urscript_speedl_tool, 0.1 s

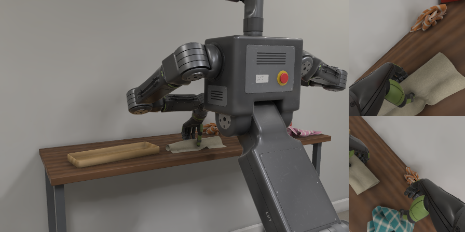R 330 237 1566, 0 100 -1, -67 0 74, 40, tips 15 19 124, 21 74 125, 4 74 125, -13 75 122, -28 77 109. L 95 355 1464, 1 100 -2, 41 -2 -91, 35, tips 15 -20 124, 21 -70 125, 4 -69 125, -12 -69 122, -28 -67 109. Base. Camera 376, 0 16 99, 100 0 0

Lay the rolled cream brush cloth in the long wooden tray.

speedl(in_tool([0.000, 0.000, 0.000, 0.00, 0.00, 0.00]), a=5) # right
rq_move(149) # right
set_thumb([0.000, 0.000, 0.000]) # right
set_index([0.000, 0.000, 0.000]) # right
set_middle([0.000, 0.000, 0.000]) # right
set_ring([0.000, 0.000, 0.000]) # right
set_little([0.000, 0.000, 0.000]) # right
speedl(in_tool([0.000, 0.000, 0.000, 0.00, 0.00, 0.00]), a=5) # left
rq_move(230) # left
set_thumb([0.000, -0.009, -0.006]) # left
set_index([0.000, 0.000, 0.000]) # left
set_middle([0.000, 0.000, 0.000]) # left
set_ring([0.000, 0.000, 0.000]) # left
set_little([0.000, 0.000, 0.000]) # left
set_base([0.000, 0.000, 0.00])
